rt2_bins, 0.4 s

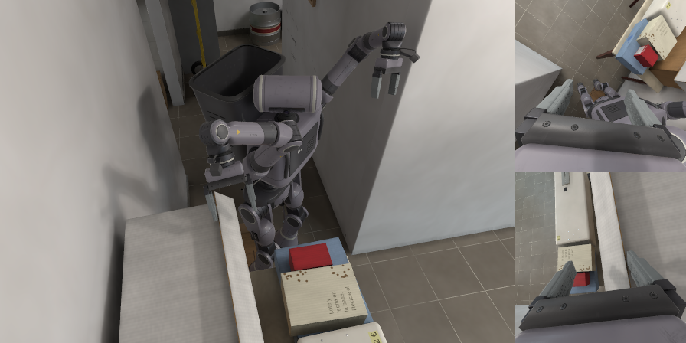R 242 -559 1447, 48 -35 -80, -66 -75 -7, 94. L 360 181 1423, 18 -34 -92, -34 -90 27, 94. Camera 631 -951 2182, -42 54 -73, 81 58 -4

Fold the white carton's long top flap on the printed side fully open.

0 147 149 134 128 128 128 0 128 128 128 128 128 128 0
